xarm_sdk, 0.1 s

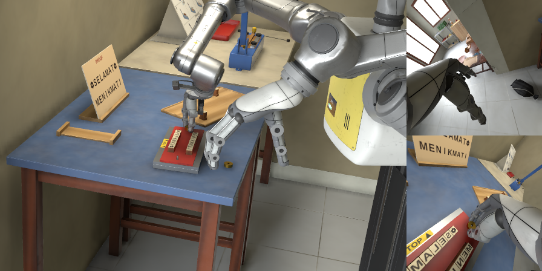R 409 -418 42, 0 1 -100, 2 -100 -1, 15, tips 16 35 134, 26 68 136, 6 64 135, -11 45 61. L 446 400 333, 0 0 -100, -100 0 0, 104, tips 9 10 133, 25 -112 135, 6 -113 135, -11 -113 131. Base. Camera 723 1407 815, -18 -90 -40, -98 15 9
right.set_servo_cartesian([409.3, -418.4, 41.9, -179.7, -0.2, 1.2])
right.set_gripper_position(125)
right.move_thumb(15.9, 34.6, 134.1)
right.move_index(26.0, 67.9, 135.8)
right.move_middle(6.2, 64.3, 134.7)
right.move_ring(-10.7, 45.1, 61.5)
left.set_servo_cartesian([446.0, 399.6, 332.6, 179.8, 0.0, -89.9])
left.set_gripper_position(850)
left.move_thumb(8.8, 10.0, 133.1)
left.move_index(24.9, -112.5, 134.8)
left.move_middle(6.5, -112.6, 135.3)
left.move_ring(-11.3, -113.2, 131.3)
base.move(0.0, 0.0, 0.0)

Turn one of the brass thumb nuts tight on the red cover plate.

right.set_servo_cartesian([409.3, -418.3, 42.2, -179.9, 0.3, -28.3])
right.set_gripper_position(3)
right.move_thumb(17.0, 51.2, 128.9)
right.move_index(24.2, 58.0, 132.9)
right.move_middle(6.4, 59.6, 132.6)
right.move_ring(-10.6, 45.9, 60.2)
left.set_servo_cartesian([445.6, 399.4, 332.8, 179.8, -0.1, -89.9])
base.move(0.0, 0.1, 0.0)
